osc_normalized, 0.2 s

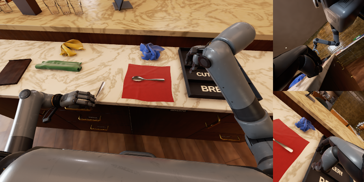R 535 -220 142, -1 0 -100, 100 1 -1, 41, tips 17 18 124, 26 75 124, 6 75 124, -15 75 121. L 346 248 26, 11 -81 -57, -7 57 -82, 4, tips 17 -39 122, 25 -59 125, 6 -60 123, -14 -60 121. Base. Head 5 56. Camera 121 6 510, 56 5 -83, 8 -100 0

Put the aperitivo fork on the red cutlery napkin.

[0.000, 0.000, 0.000, 0.000, 0.000, 0.000, 0.16, 0.000, 0.000, 0.000, 0.000, 0.000, 0.000, 0.000, 0.000, 0.000, 0.000, 0.000, 0.000, 0.014, -0.008, 0.032, 0.000, 0.000, 0.000, 1.00, 0.000, 0.000, 0.000, 0.000, 0.000, 0.000, 0.000, 0.000, 0.000, 0.000, 0.000, 0.000, 0.000, 0.000, 0.000, 0.000, 0.000]
